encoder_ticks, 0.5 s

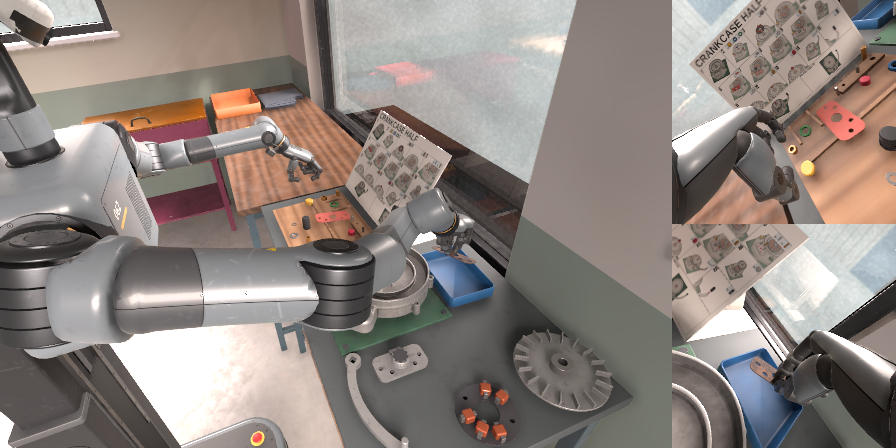R joints 75 31 -90 66 55 -33 49, 745 -9 118, 9 3 -100, 90 41 10, 0, tips 17 40 123, 24 52 125, 6 53 124, -14 43 57. L joints -3 62 3 96 65 -55 -5, 533 518 106, -1 0 -100, -99 12 1, 22, tips 17 -20 108, 26 -73 109, 6 -44 75, -13 -40 67. Torso joints 761. Base. Camera 286 -575 702, 24 78 -58, 93 -35 -8
2904,2396,1024,2800,2670,1674,2610,0,17,40,123,24,52,125,6,53,124,-14,43,57,2010,2751,2078,3142,2787,1417,1994,22,17,-20,108,26,-73,109,6,-44,75,-13,-40,67,761,0,0,2048

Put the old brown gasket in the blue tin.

2894,2360,1018,2739,2688,1696,2578,0,20,60,115,23,38,119,6,44,120,-13,43,57,2010,2751,2078,3141,2788,1417,1992,22,17,-20,108,26,-72,109,6,-44,75,-13,-40,67,761,0,0,2048
